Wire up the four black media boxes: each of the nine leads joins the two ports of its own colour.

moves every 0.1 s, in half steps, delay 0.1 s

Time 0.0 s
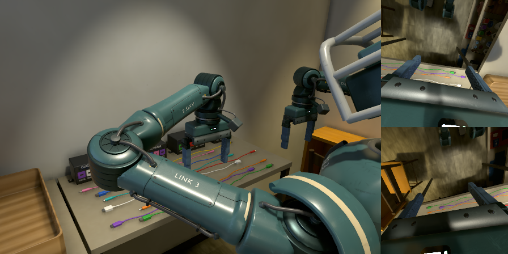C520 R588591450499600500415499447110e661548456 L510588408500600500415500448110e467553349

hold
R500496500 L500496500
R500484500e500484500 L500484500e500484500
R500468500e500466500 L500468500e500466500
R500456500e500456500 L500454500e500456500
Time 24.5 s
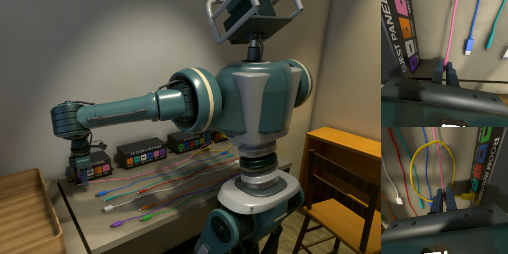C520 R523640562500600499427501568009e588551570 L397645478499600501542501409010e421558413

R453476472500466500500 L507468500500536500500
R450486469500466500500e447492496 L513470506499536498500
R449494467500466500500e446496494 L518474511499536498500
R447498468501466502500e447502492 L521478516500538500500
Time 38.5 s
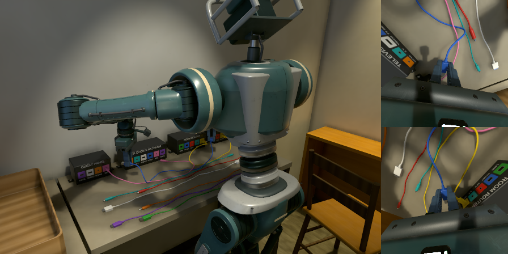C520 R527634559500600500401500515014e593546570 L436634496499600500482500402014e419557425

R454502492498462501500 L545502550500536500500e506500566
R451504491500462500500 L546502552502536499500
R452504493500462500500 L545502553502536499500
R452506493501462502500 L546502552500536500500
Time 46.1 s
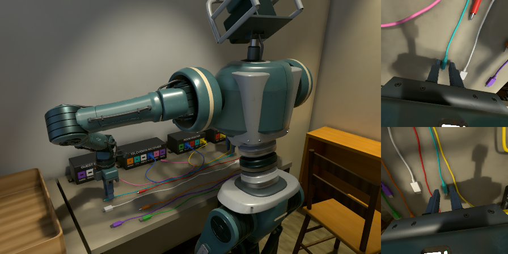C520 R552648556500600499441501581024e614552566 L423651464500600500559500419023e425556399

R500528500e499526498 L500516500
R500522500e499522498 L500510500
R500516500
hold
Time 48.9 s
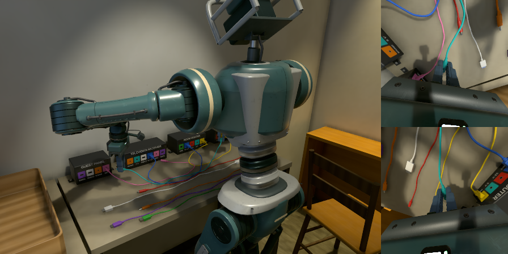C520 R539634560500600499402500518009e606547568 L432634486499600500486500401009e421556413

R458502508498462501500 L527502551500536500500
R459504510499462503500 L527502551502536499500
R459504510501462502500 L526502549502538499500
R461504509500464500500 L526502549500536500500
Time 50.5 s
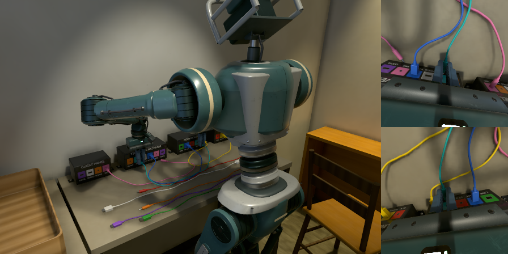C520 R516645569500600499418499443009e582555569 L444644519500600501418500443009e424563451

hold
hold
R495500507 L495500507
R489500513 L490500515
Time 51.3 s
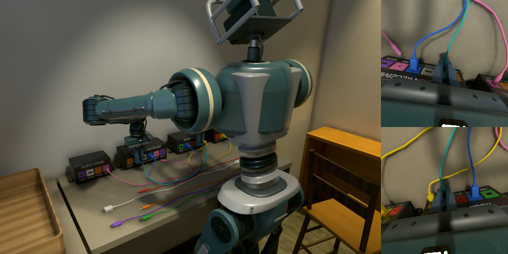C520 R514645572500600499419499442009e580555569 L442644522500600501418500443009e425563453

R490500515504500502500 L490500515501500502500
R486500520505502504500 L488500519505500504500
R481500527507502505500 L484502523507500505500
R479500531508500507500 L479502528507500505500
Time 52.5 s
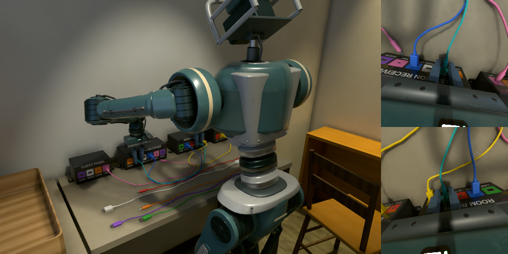C520 R513645574500600499418500442020e578555569 L441645524500600500418500443020e425564455

R501496497 L500496500
R500478500500504500500 L500482500500498500500
R504458500500510500510 L501464497500494500510e493478492
R519456496500520500500 L501462486500482500500e490476483
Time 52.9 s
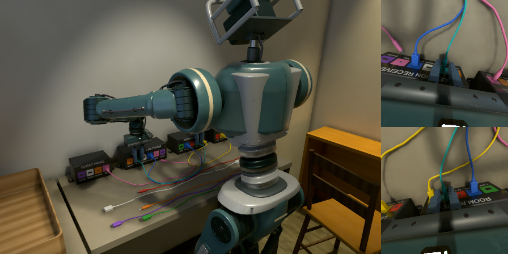C520 R513642573500600499417500444021e579554569 L441642524500600501419500442020e425563454

R538470494500532500500 L503470473500470500500e489482477
R549484492500536500500 L502482464500464500500
R555494491500536500500 L503490457500462500500
R555498491500536500500 L503496454499462498500
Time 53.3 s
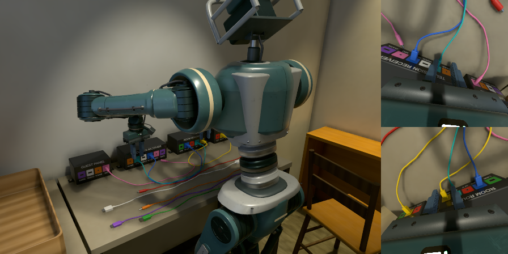C520 R521636572500600500407500464030e587549570 L442636518499600501434500425030e423559449

R555500491500538500500 L503500454499462498500
R555500491500538500500 L503502454500464500500
R555500491499538498500 L503500454500464500500
R557500490499536498500 L503500454500462500500
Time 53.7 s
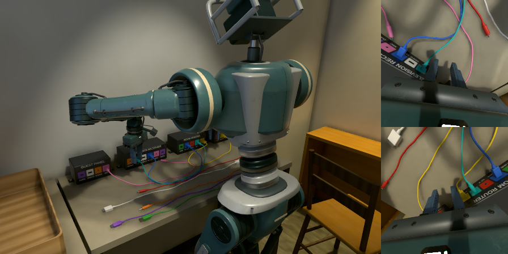C520 R533636570499600500400499492030e599548570 L442636507500600501457500410030e421559439

R557500490500536500500 L503500454500462500500
R555502491500538500500 L503500454500462500500
R555502491500538500500e549494485 L503500454500462500500
R555500491499536498500 L503500454500464500500
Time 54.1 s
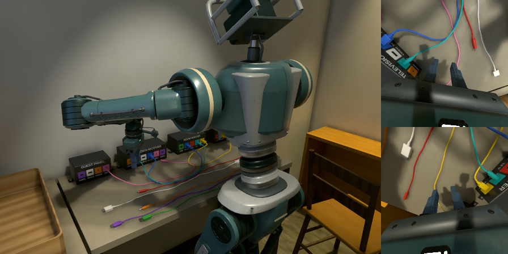C520 R545636568500600499402500521030e611548567 L443636497499600501485501401030e420558430

R555500491500536500500 L503502454499464498500
R557502490500536500500 L503504454499462498500
R557502490500536500500 L503504454500462500500
R555504491499538498500 L503504454500462500500
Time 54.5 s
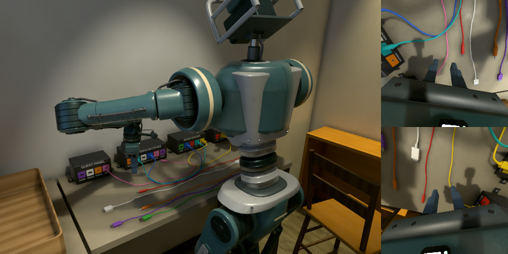C520 R558636566499600499411500546030e623548563 L444636487500600501513501401030e420558420

R555508491499538498500 L503506454498462501500
R554510489500536500500 L503508457498464501500
R554512489500536500500e551518461 L502510455500464500500
R552512490499534498500e548516463 L503510457500464500500
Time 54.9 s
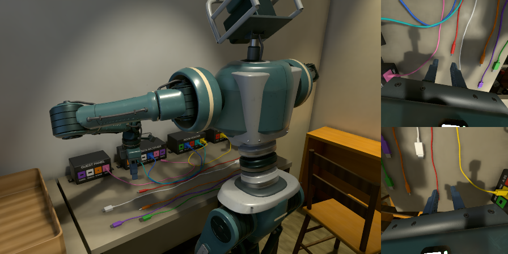C520 R569637564499600499428500569030e635549557 L444638478499600500540500409030e421557411

R548510491499532498500e539506468 L505508460500468500500
R529506495502520499500 L502504476500480500500
hold
R500500500500500500500 L500502500
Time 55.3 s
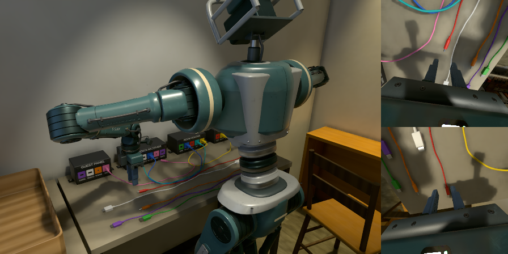C520 R578639562500600500442500582030e643551550 L445639471499600501557501418030e423557404

R498500501
hold
hold
B500497500
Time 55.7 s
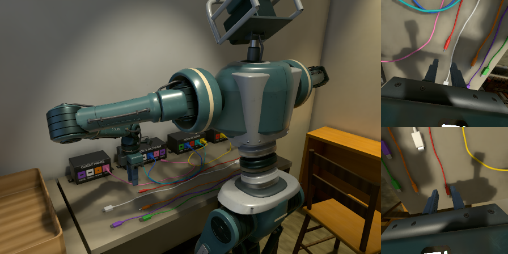C520 R578639562500600500442500582030e643551550 L445639471499600500557501418030e423557404

B501491500
B502483500
B502479500
B502480500
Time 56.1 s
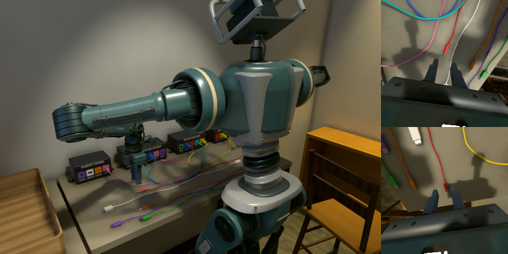C520 R581639565500600500442500582030e646551552 L449639474500600500557501418030e426557406

B501486500
hold
hold
hold
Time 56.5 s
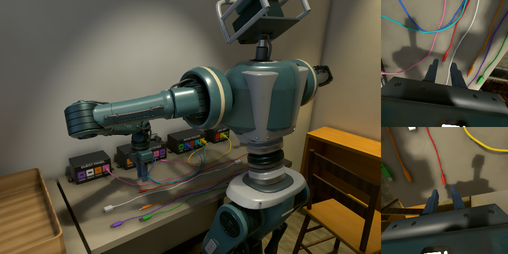C520 R585639569500600499442500582030e651551556 L453639477499600500557501418030e431557410

hold
hold
hold
hold
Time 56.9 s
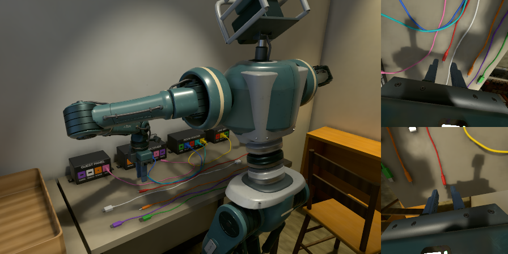C520 R585639568500600499442500582030e650551556 L452639477499600500557501418030e430557410

R491506492500500500492 L500510500500510500492
R480514486 L503520501500518500500
R484526488 L503526501499522498500
R495536496 L501528502500522500500
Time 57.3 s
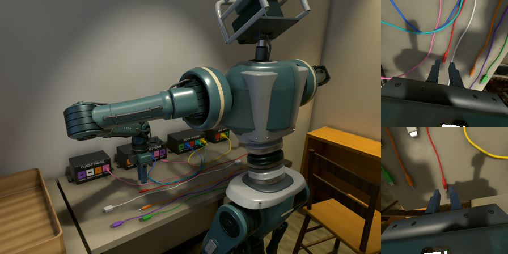C520 R582641567500600500442500582022e648551558 L453642477500600500550500413022e430558411

R499540498 L503534501500514500500
R502540499 L502540499
R500534500 L499536498
R500528500 L500528500
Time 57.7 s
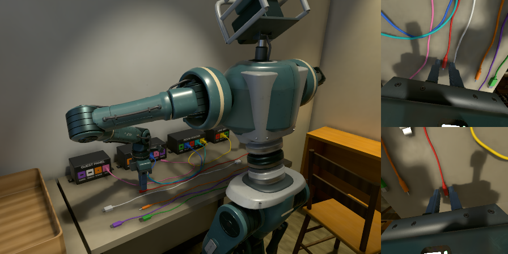C520 R582649566500600499442501582022e645554561 L453649477500600500542500409022e430560413

R500520500 L500520500
R500516500 L500516500
R500510500e499512498 L500510500
Re502510496
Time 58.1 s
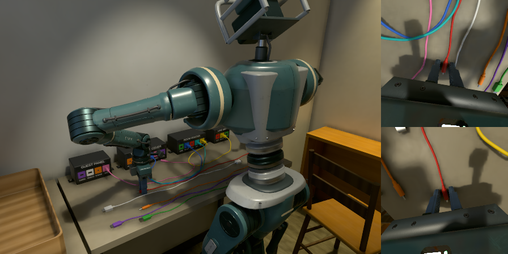C520 R582654566500600500442500582022e642555562 L453654477500600500542500409022e430562415

hold
R500504500500500500478 L500504500500500500478
hold
hold
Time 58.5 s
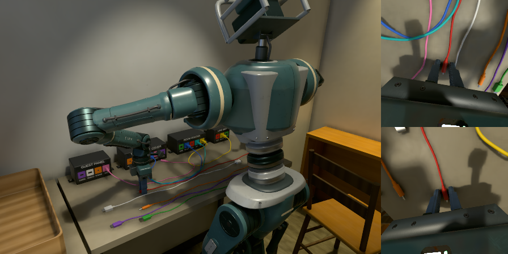C520 R582654566500600500442500582017e643556561 L453654477500600500542500409019e430562415

hold
hold
hold
hold
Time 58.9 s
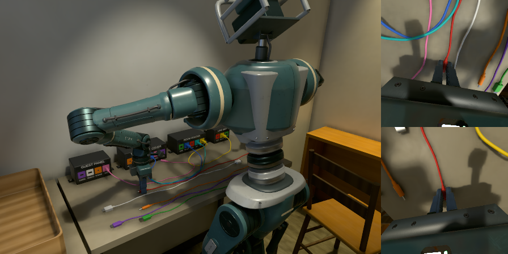C520 R582654566499600500442500582009e643556561 L453654477500600500542500409009e430562415

hold
R498492501 L497478506500504500500
R496478505500498500500 L494450513500510500500
R493464508500486500500 L494428522500518500500
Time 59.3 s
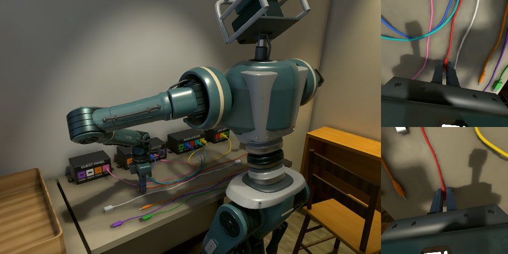C520 R582653567500600500442500582009e643556561 L453651478500600501540501408009e430562415

R495458507500474500500 L500424528500526500500
R494458510500466500500 L514436545500530500500
R491460512500464500500 L532454560498530501500
R485462514497464499500 L544474567498530501500e488502588
